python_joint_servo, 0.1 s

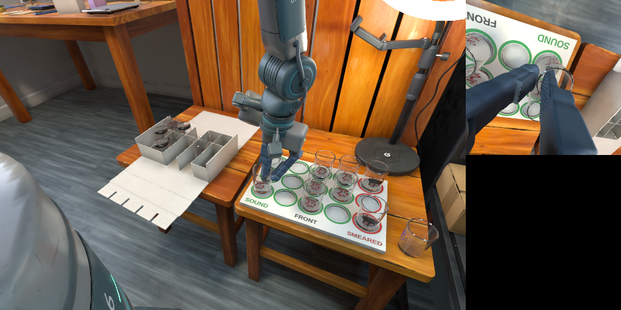R joints -23 64 101 20 17 -33, 493 223 497, -7 8 -99, -60 79 11, 8. Torso joints 32. Base. Camera 249 -139 901, 31 72 -62, 90 -44 -7
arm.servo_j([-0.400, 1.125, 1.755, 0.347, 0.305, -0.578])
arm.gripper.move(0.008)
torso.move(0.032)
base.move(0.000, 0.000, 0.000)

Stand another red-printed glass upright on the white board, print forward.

arm.servo_j([-0.395, 1.152, 1.734, 0.378, 0.306, -0.620])
arm.gripper.move(0.007)
